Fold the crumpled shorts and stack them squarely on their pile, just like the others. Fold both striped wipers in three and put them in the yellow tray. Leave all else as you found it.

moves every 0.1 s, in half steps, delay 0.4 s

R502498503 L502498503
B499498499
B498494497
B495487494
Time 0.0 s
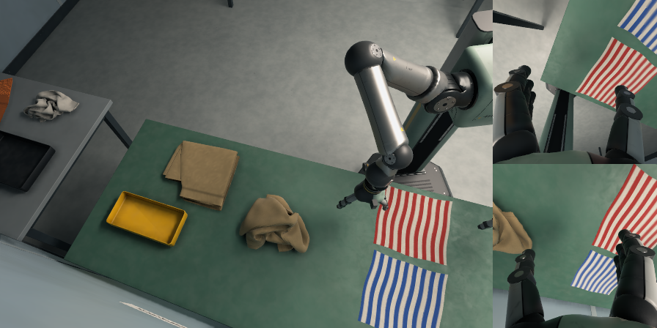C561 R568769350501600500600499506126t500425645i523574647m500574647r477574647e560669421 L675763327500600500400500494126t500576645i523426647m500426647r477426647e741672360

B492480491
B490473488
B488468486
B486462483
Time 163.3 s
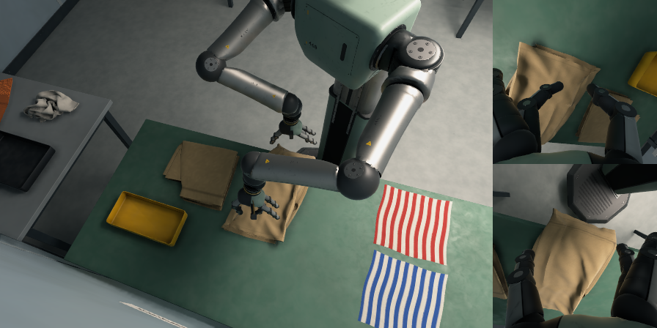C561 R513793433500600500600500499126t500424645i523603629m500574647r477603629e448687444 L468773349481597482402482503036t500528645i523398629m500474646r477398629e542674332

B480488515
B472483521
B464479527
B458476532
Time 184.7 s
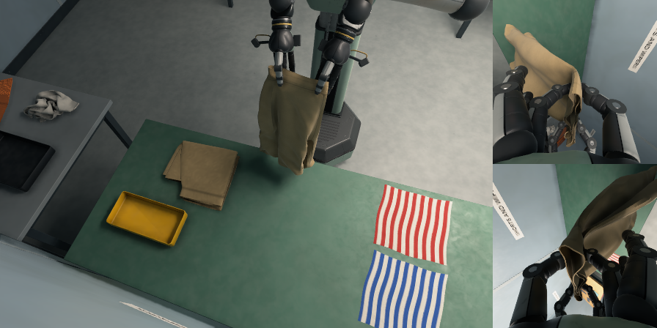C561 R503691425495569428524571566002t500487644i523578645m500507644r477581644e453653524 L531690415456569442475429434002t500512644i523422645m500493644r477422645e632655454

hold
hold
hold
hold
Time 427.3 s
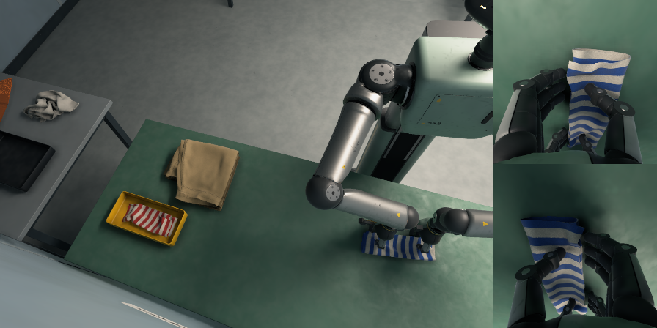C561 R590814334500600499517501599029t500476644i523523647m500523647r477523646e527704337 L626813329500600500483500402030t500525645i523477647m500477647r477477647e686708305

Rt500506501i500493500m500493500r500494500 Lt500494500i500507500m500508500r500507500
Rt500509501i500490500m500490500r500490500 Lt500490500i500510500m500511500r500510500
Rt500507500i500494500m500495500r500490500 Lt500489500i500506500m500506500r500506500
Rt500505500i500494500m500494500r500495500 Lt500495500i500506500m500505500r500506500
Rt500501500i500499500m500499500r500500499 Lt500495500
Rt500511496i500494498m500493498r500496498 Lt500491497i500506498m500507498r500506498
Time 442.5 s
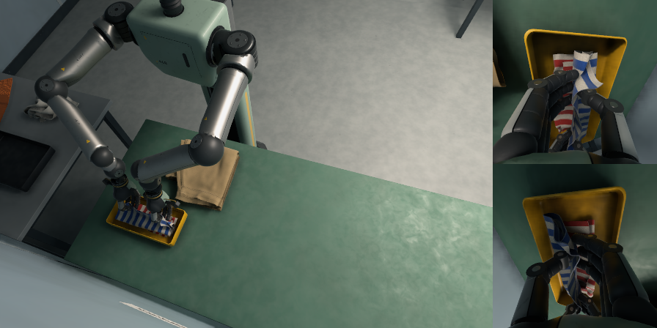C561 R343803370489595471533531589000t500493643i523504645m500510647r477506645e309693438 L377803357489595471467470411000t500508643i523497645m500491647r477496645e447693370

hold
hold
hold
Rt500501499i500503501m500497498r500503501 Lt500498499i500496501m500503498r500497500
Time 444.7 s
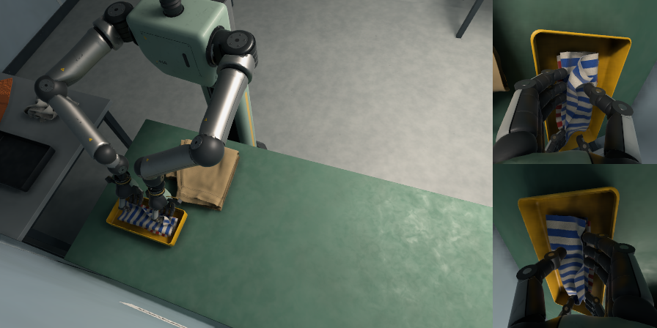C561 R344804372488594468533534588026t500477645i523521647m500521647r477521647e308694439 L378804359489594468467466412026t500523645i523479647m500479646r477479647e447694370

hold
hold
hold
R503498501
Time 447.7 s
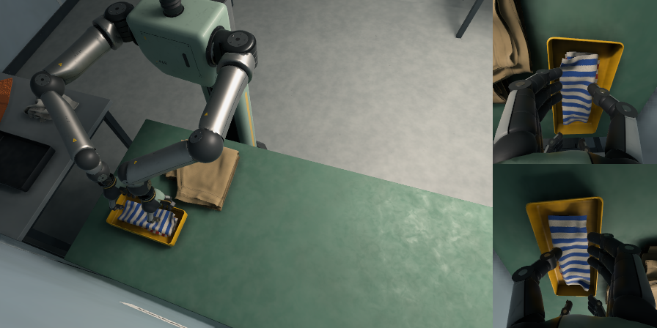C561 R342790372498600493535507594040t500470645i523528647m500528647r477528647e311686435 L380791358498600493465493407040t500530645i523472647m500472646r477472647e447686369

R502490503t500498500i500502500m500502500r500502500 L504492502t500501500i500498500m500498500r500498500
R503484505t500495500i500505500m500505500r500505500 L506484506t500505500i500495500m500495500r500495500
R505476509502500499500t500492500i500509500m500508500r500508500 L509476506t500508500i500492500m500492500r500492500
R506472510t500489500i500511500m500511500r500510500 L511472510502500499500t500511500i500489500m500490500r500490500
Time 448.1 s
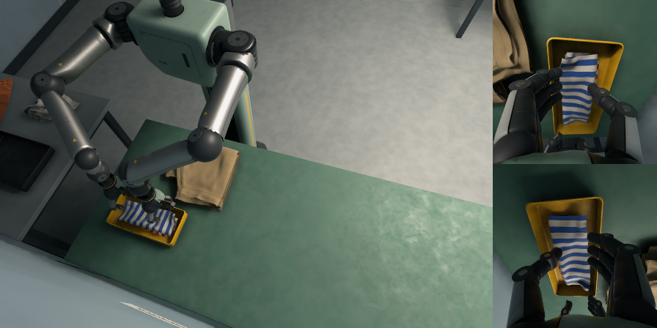C561 R342790372498600493535507594040t500470645i523528647m500528647r477528647e311686435 L380791358498600493465493407040t500530645i523472647m500472646r477472647e447685369

R507470512t500488500i500512500m500512500r500512500 L512468512t500512500i500488500m500488500r500488500
R508470514503500501500t500487500i500512500m500512500r500512500e497478499 L513466511502500499500t500512500i500488500m500488500r500488500
R508468514t500487500i500512500m500512500r500512500e500476500 L513466511503500501500t500512500i500488500m500488500r500488500
R511468514502500499500t500487500i500511500m500512500r500512500 L516468514t500513500i500488500m500488500r500488500
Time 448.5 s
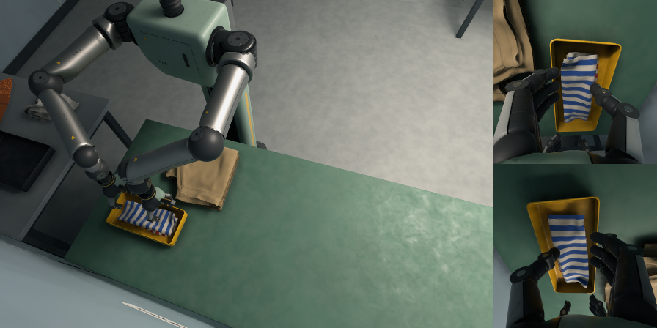C561 R343787373498600494535506594050t500465645i523534647m500533647r477533647e311684436 L381787359498600493465493407050t500535645i523467647m500467646r477467647e449684369

R509470515502500499500t500488500i500511500m500512500r500512500 L518470515502500499500t500513500i500488500m500488500r500488500
R509468515502500499500t500487500i500511500m500511500r500512500 L516468514502500499500t500513500i500489500m500488500r500488500e505472501
R511470519t500488500i500512500m500511500r500511500e503474501 L517470516t500513500i500489500m500489500r500489500e508464502
R511470519502500499500t500488500i500512500m500511500r500511500e506464499 L518470515502500499500t500512499i500489499m500489499r500489499e511468503
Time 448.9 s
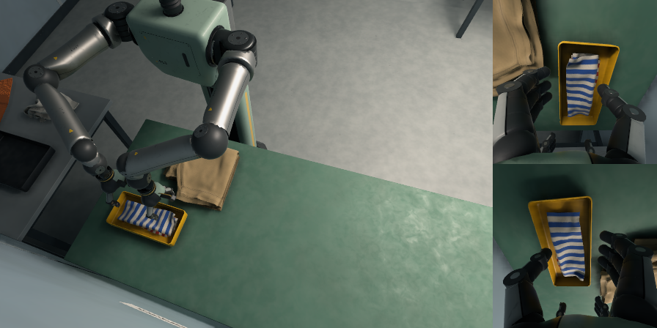C561 R344781376498600495535505594079t500451645i523548647m500548647r477547647e310680437 L384780361498600495465495406078t500548645i523452647m500453647r477453647e452680368

R514470519t500490500i500511499m500511499r500511499e505468501 L520472518t500513499i500489499m500490500r500489499
R514472519503500501500t500489500i500509500m500510500r500510500e503484501 L520474518502500499500t500512499i500489499m500490500r500489499
R514474519t500493500i500506500r500507500e499486503 L520474518t500508500i500493500
R514474519502500499500t500495500i500503500m500503500r500503500e502476503 L520474518502500499500m500497500r500497500e511474503
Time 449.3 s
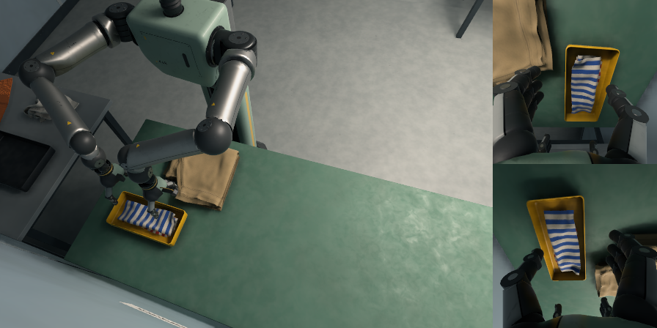C561 R346774379499600496535504594107t500438645i523562647m500562647r477562647e308675438 L387774364499600496465496406107t500563646i523438647m500438647r477438647e456674368

R515476521e507468503 L521474520m500499500e512466504
R516476523502500499500e505474504 L521474520502500499500e514472503
R517476525 L524478520e520482502
R516476523 L523478519
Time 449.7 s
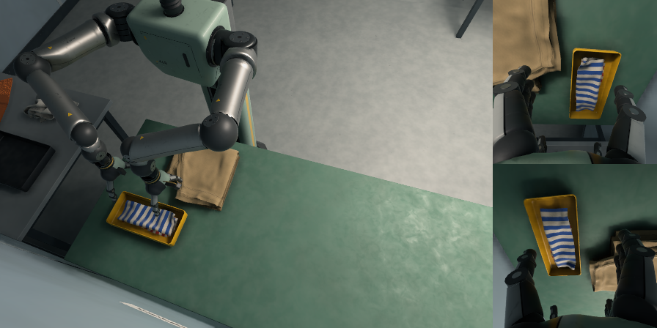C561 R349768383499600497535503594126t500426645i523574647m500574647r477574647e308669439 L392768367499600497465497406126t500575645i523426646m500427647r477426646e460669368

R518478522 L524478520502500499500
R518480522502500499500 L522480521
R519480524 L523482523
R518480526e507476503 L525480522502500499500
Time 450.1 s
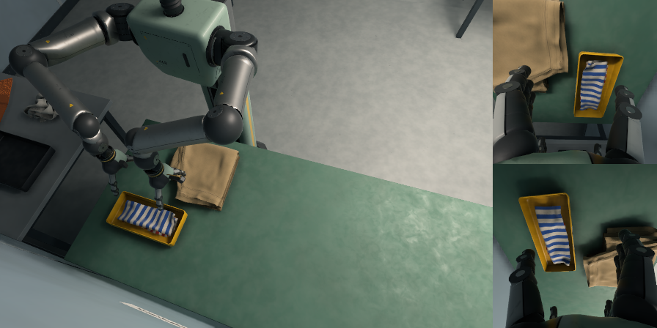C561 R353763387499600498535502594126t500424645i523574647m500574647r477574647e309664441 L396763371500600498465498406126t500576645i523426647m500426646r477426646e464663369

R518482526e511466503 L525480522e518478506
R520484525502500499500e508474502 L525482522e515468509
R519486524 L524486520e514476508
R515486521 L519488519502500499500e512490504
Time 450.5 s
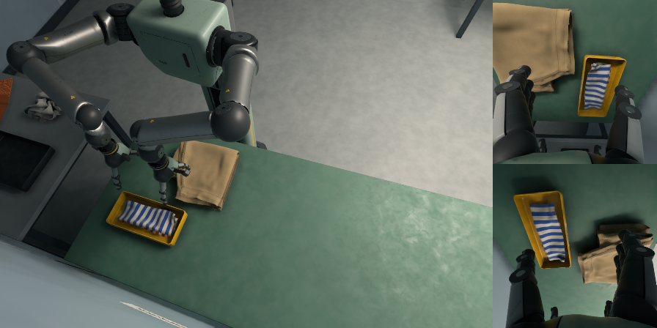C561 R356759392500600499535501594126t500424645i523574647m500574647r477574647e308661442 L401759375500600499465499406126t500576645i523426647m500426646r477426646e469661369

R510490517 L516492514e513496502
R507494512 L512494512
R504496507 L507496507
hold
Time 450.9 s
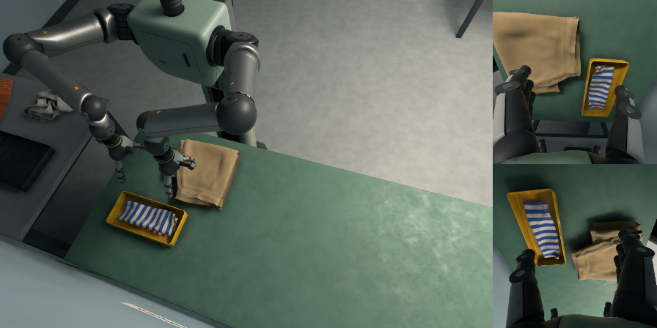C561 R360756397500600499535501594126t500424645i523574647m500574647r477574647e309655443 L407756380500600499465499406126t500576645i523426647m500426646r477426646e473655371

hold
hold
hold
hold
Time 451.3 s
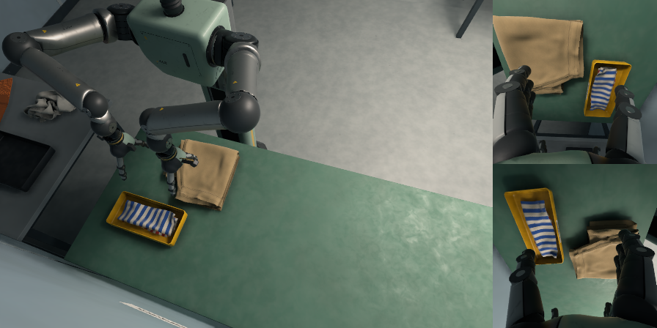C561 R362755399500600500535500594126t500424645i523574647m500574647r477574647e309655444 L409755381500600500465500406126t500576645i523426647m500426646r477426646e475654371

L499498503
hold
L499498503
hold
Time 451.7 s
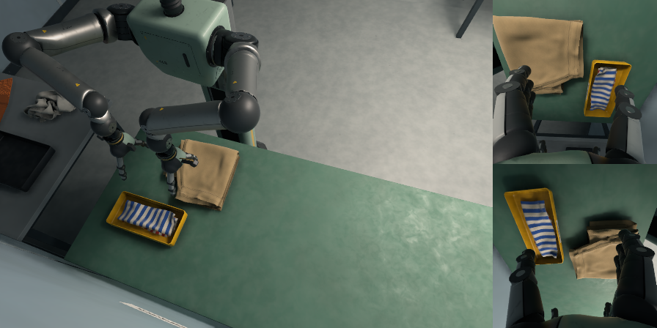C561 R362755399500600500535500594126t500424645i523574647m500574647r477574647e309655444 L409755381501600500465500406126t500576645i523426647m500426646r477426646e475654371

hold
hold
hold
hold
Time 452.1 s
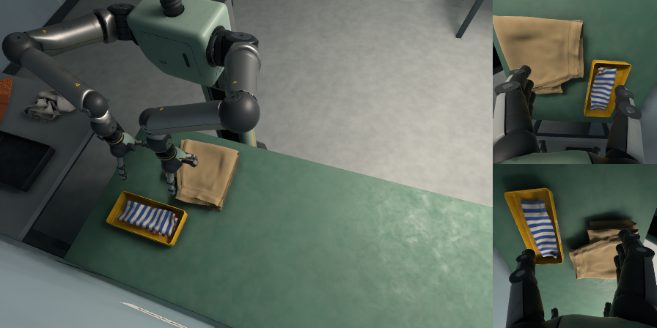C561 R362755399500600500535500594126t500424645i523574647m500574647r477574647e309655444 L408755381501600500465500406126t500576645i523426647m500426646r477426646e475654371

done
